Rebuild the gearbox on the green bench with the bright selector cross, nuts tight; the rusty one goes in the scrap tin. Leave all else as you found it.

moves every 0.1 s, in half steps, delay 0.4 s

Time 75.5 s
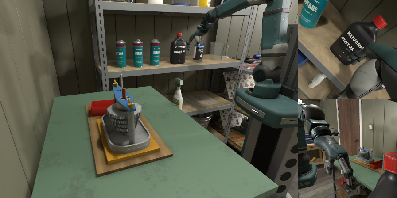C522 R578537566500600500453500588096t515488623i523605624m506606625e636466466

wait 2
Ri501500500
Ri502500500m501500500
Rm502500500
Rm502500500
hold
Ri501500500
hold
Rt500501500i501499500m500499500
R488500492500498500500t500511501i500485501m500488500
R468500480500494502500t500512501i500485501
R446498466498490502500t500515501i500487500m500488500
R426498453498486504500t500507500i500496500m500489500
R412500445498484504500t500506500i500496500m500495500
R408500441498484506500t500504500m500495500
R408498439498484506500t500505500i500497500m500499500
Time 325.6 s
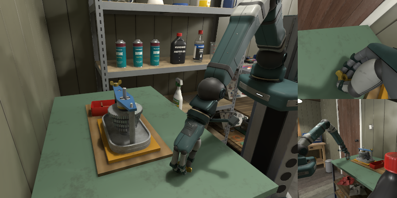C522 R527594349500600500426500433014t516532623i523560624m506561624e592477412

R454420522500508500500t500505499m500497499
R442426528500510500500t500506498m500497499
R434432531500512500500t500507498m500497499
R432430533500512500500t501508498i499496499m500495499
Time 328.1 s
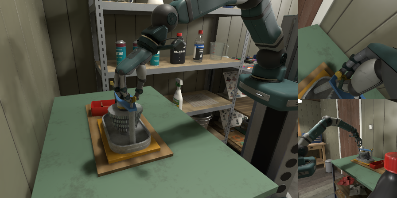C522 R488547367500600500413500451011t516533624i524557625m506559625e586473426

hold
hold
R500502500t501506498i499498499m500497498
Rt500502500i500499500m500499500
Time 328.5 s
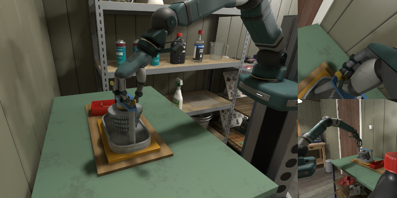C522 R488549367500600500413500451011t516533624i524557625m506559625e586473426

Rt500499500i500501500m500501500
R498498500t500497500i500504500m500504500
Rt500495500i500507500m500507500
R496498500t500483500i500518500m500518500
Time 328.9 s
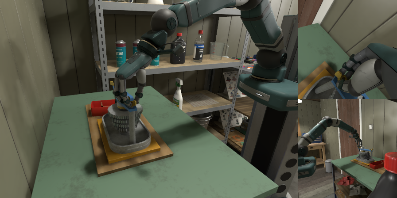C522 R488549367500600500413500451011t516532624i524557625m506559625e586474426

R494498498i500516500m500515500
R492500498t499491500i500512500
R494500498
R496500496
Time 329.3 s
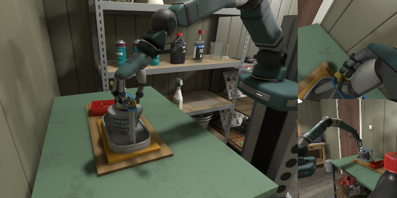C522 R488549367500600500413500451021t516528624i524562625m506564625e586474426

R500498488
R504500476500496500500
R498500470
R488500468500496500500
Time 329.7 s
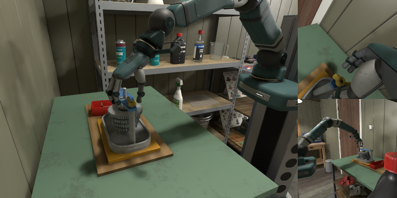C522 R486549366500600500413500451046t515516624i524577625m506577625e585475426

R472502476
R458500488500502500500
R456500512498506500500t501503500
R464502532498508502500t500505500
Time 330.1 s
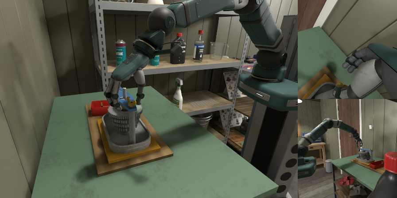C522 R486549361500600500414500449046t515516624i524577625m506577625e584477423

R486502546500506502500t496506500
R506502550500504500500t492504499
R530502536t493500499
R546500518500498500500t493497500
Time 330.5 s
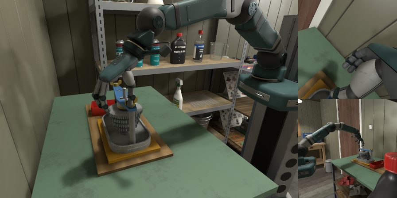C522 R478549360501600500413501451049t521513625i524577625m506578625e578486421

R548500488500494500500t496495500
R536500466500492500500t498494501
R514502454500492500500t501494501
R492502454500494500500t503495501
